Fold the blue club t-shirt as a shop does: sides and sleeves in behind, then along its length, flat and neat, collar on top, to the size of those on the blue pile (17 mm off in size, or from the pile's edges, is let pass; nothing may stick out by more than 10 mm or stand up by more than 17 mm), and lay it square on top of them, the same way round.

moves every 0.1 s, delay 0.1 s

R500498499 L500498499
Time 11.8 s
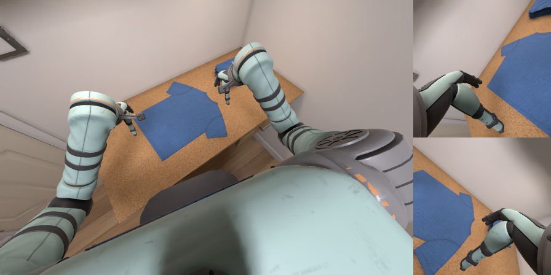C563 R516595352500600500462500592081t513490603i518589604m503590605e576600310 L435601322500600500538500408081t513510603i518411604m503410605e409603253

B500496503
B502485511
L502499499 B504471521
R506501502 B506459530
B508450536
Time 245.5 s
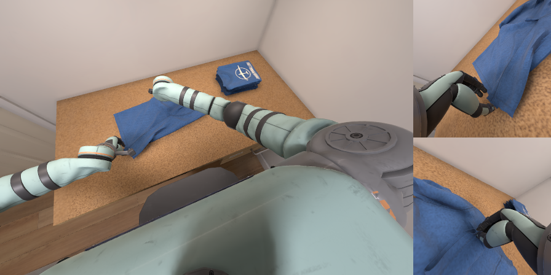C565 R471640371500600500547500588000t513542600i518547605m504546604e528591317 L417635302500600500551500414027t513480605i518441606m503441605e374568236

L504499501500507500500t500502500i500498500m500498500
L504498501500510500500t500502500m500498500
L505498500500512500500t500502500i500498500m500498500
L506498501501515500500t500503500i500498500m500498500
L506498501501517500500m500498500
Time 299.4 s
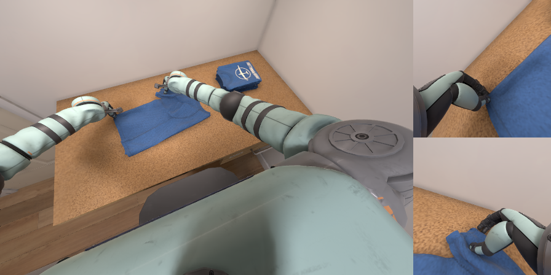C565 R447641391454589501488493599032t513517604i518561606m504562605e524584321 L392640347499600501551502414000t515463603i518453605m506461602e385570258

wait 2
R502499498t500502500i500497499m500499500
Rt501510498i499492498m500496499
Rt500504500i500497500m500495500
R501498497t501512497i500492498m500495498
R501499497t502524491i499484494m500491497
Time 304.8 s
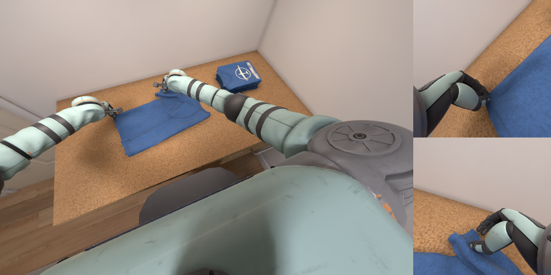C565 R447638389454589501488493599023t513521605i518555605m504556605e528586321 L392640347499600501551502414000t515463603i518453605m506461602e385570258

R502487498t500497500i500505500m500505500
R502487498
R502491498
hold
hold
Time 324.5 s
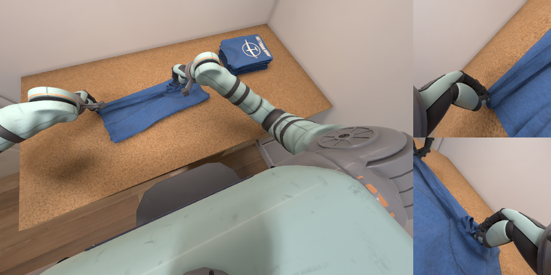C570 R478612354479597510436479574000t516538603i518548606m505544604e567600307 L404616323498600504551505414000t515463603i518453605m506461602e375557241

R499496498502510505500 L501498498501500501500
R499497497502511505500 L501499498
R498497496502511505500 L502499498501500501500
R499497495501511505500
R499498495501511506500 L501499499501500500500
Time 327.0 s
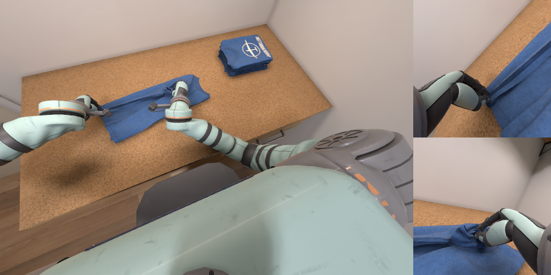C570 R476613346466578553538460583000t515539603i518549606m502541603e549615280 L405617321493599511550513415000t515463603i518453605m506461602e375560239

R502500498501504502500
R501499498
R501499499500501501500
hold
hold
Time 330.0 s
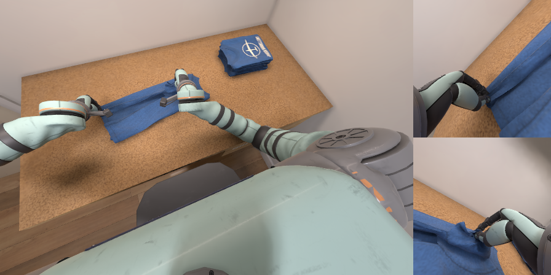C570 R478610353472587540495457590000t515540602i518549607m502542603e559609295 L405617321493599511550513415000t515463603i518453605m506461602e375560239

R501502502500493495500e509492513
R501503501500493495500
R502503500499493495500
R501503498499493495500
R501502496500493495500
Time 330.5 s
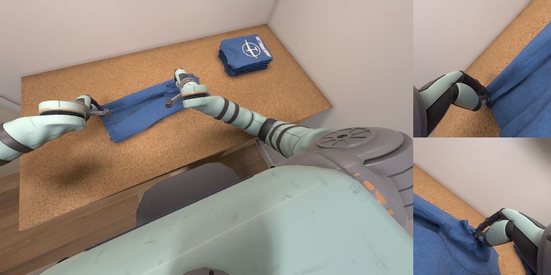C570 R478612354476590536478459588000t515540602i518549607m502542603e563606301 L405617321493599511550513415000t515463603i518453605m506461602e375560239

R501501495500493495500
R500501496499493496500
R500501496499494496500
R501500497500496497500
R501499498500497498500
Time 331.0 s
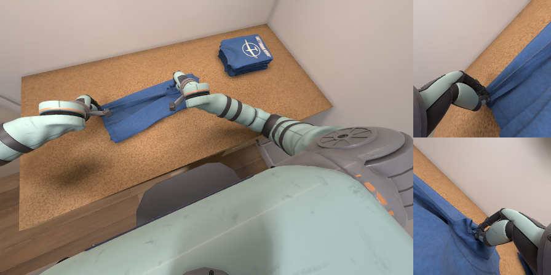C570 R478614352479592533465462585000t515540602i518549607m502542603e566603304 L405617321493599511550513415000t515463603i518453605m506461602e375560239

R500499498500497498500
R500499498
hold
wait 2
L501499499
R501500499 L501500499
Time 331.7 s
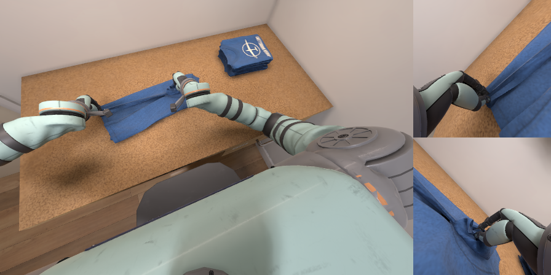C570 R478614351480593532461463584000t515540602i518549607m502542603e567602305 L405617321493599511550513415000t515463603i518453605m506461602e375560239

L501501499
R501501500 L501502499
Rt503530480 L501502499t503469480
Rt502522487i498476488m502494497 Lt502476487i498520490m498503498
R501499499t499504497i499489495m502501500 Lt499492497i499508497m498497501
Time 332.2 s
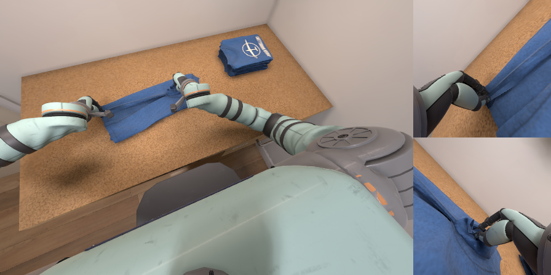C570 R478615351480593532461463584000t515540602i518550607m502542603e567603304 L405619321493599511550513415000t515463603i518453605m506461602e375561239

Rt498491502i499498499m501506502 Lt498505502i499500500m499492503
Rt498489503i499500499m501507502 Lt498507502i499499500m499490504
Rt497489503i499499499m501507502 Lt498508502m499490503
Rt497492501i500500499 Lt498507501
Rt498494500m500501500 Lm500499500
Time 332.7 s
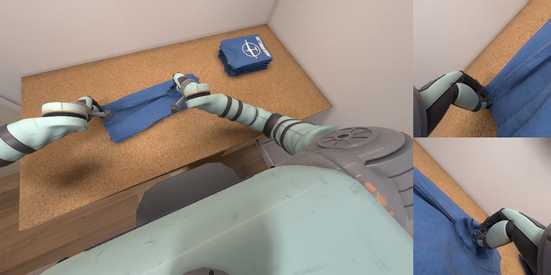C570 R478615351480593532461463584007t513529605i517549605m503550606e567603304 L405619321493599511550513415005t513469604i517452605m503451606e375561239

Rt498495500i500502500m500501500 Lt499507501i500498500m500499500
Rt499494500i500504501m500503500 Lt499507501i500497500
hold
R500498499i500502500 Lt499506500
Rt500498499i500503499m500502499 Lt499506500i500498500m500498500
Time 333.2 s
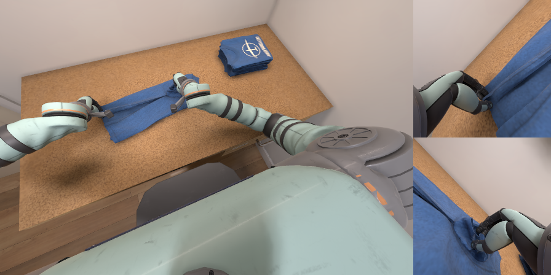C570 R478615351480593532461463584018t512522605i518552606m504553606e567603304 L405619321493599511550513415013t512474605i517449605m503449606e375561239

Rt500497499i500504499m500503499 Lt500506500i500497500m500497500
Ri500503500m500503500 Lt500504500
Rt501500500 L501498499
Rt501499500i500504500m500504500 Lt501504500i500497500m500496500
R501498499i500504500m500504500
Lt501502500
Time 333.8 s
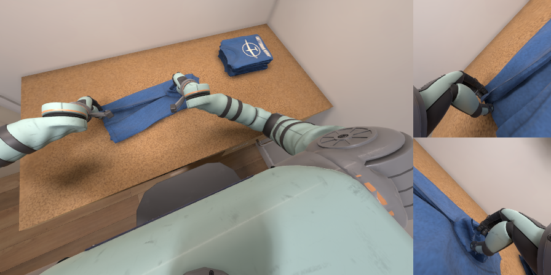C570 R478615351480593532461463584024t513520604i518557605m504557605e567603304 L405619321493599511550513415022t512480605i517445605m503445606e375561238

hold
R501498499 L500498499i500499500
R502494498 L500494499t501499500
R502490496t500500501e500497503 L500490499
R502489495 L500489499t500498500
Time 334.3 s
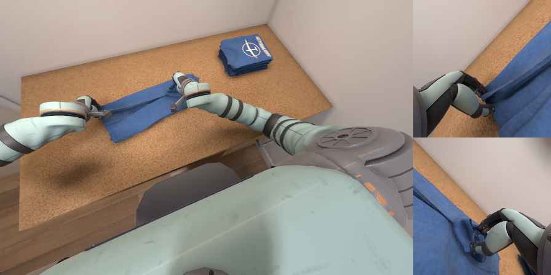C570 R478613350480593532461463584028t513519604i518560605m503560605e567603304 L405617321493599511550513415026t513481604i517443605m503443606e375561238

R503489495 L500489499i500499500m500499500
R503489495 L500489499
R502489496 L500490499
R501492498499500499500 L500493499
R501495500499499499500i500499500m500499500 L501495499
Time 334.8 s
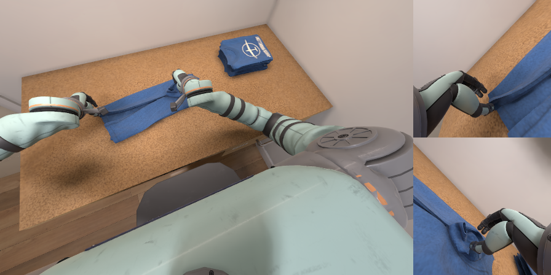C570 R479608348481593532460463584028t513519605i518560605m503560605e567602305 L405613321493599511550513415025t513480604i517442605m503442606e374558238

R500496501498498499500 L501496500
R500495503497498498500t500501500 L502495500499500499500t500499500
R500494505495498497500i500499500 L503494500498500499500
R500494505494497496500t500502500i500499500m500499500 L503493500498500499500i500501500m500501500e500493505
R500494506494497495500t500505499i500498500 L503492500498500499500
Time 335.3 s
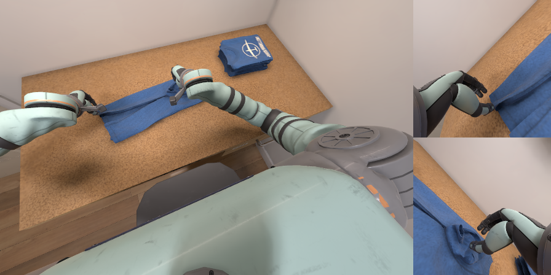C570 R479607350484595525456470585026t513520605i518558605m504559605e565601307 L405611321494599509550511414024t513479604i517442605m503442606e374557238

R500492506494497495500t500502500m500498500 L503492499498500499500
R500492506494496496500t500505499i500498500 L503492499497500498500
R499492506494496496500t499500500m500498500 L503492500497500498500
R499492507494497495500t500505499i500497500 L504492500498500499500
R500493506494497496500t500499500i500499500m500498500 L504492500498500499500
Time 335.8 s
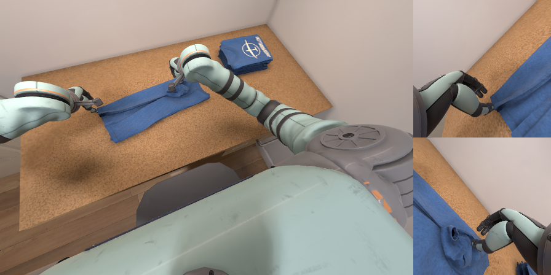C570 R478603353491599513448485584019t513524604i517556605m504556605e561596313 L407607321497600505551506414023t513479604i517443605m503443606e374553240

R500493505494496496500t500503499i500498499 L503492500498500499500
R500493505494497496500t500498500i500501500m499500500 L503492500498500499500m500501500
R500493504495498497500t500499501i500500501m500499500 L503493500498500499500t500499500
R500494503497498497500t500498501i500500501 L502495500498500499500
R500496502498498498500 L502496499
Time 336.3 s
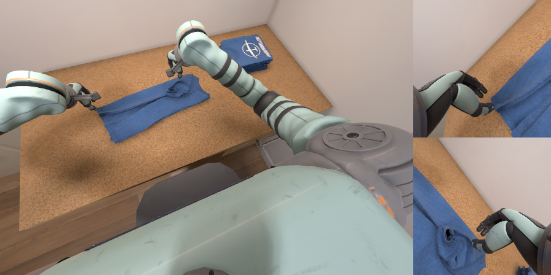C570 R478601356498600502443498582018t513524604i517555606m503555605e557591318 L408604321499600501551501414023t513478604i517443605m503444606e374551242

R500498501498499499500 L501497499
R501498500
hold
L501498499
hold
Li500501500
R501500501 L500500500
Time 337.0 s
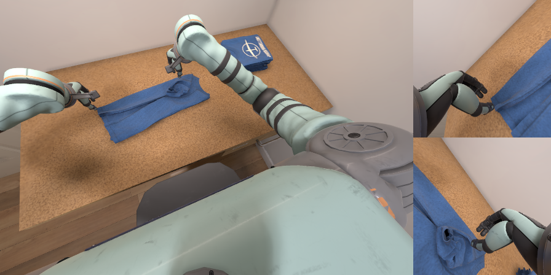C570 R478600357500600499442500581018t513524605i517554606m504554605e555590319 L408603321500600500551500414022t513478604i517443605m503444606e374550242

R500502502500502500500t500501500i500499500 L500501501499500499500m500501500
R500505504499503500500 L499504502t500495499i500503499m500503499
R500508506498504499500i500499500 L497507503499500499500t499498500i500502500m500502500
R500511508498506499500t500501500i500499500m500499500 L497509504498500499500t500495499i500503499m500502499
R499513509498508499500t500502500i500498500m500498500 L497511504t501486496i500509498m501505498
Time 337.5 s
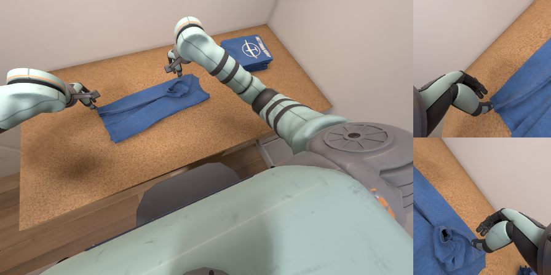C570 R478603359501600498445502584016t513525605i517553606m504554605e554590319 L407606322501600499551498414017t513475604i517446605m503446605e375552243

R499514508497508499500t500506499i500496499 L497512504498500499500t500499500i500501500m501500500
R500514507497508499500t500502500i500498500m500498500 L497511503498500499500t500493498i500504499m500503499
R500514506498508498500t500504499i500496499 L498511502498500499500t499505502i500498501m500500501
R500513505498508498500t501510497i500493498m500496499 L498511502t500499500i500501500
R500513504497507499500t500501500i500499500m500499500 L499511502499500499500t501487495i500508497m500504498
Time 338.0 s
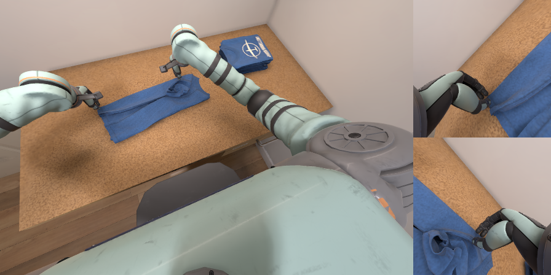C570 R477612363503600492459508591009t513529604i517550605m504552605e551591318 L405613324503600494551493414006t513468603i517451604m504449604e376555244

R500512503497507499500t500505498i500497499m500498499 L499510501498500499500t500500501i500502501m500503500
R501510502498507499500t500497501i500501501m500500501 L500508500498500499500t500501501i500499501m500501500
R501507500499505499500t500504499i500497499m500498499 L501506500499500499500t500499500i500501500m500500501
R501504499499503499500t501509497i500494498m500496499 L501504500t500503501i500499500m500499501
R501502499500502500500t501510496i500493497m500496498 L500502499t500498500i500501500m500501500
